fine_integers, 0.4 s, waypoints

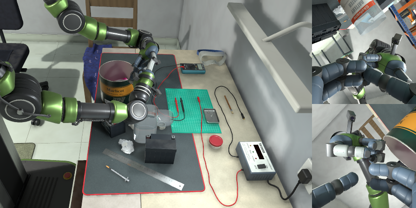R 537 168 250, -14 98 -15, -59 -21 -78, 14, tips 0 -16 130, 12 15 130, -12 15 130. L 544 183 221, -19 -95 -26, 72 -32 62, 0, tips 0 8 130, 12 -6 130, -12 -9 131. Base. Camera 555 -709 862, 5 74 -67, 100 0 7
53669,16777,25032,-17026,4536,5899,1414,0,-1635,12966,1151,1508,13046,-1152,1470,13039,54367,18254,22058,17960,6287,-7447,0,0,808,12972,1151,-555,12968,-1152,-864,13069,0,0,0

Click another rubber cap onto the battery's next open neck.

53726,17167,25064,-17009,4555,5891,1465,0,-1671,12974,1152,1462,13041,-1152,1481,13033,53928,18701,24042,15989,6592,-7995,58,0,602,12861,1152,-567,12962,-1152,-573,12893,8,1,0
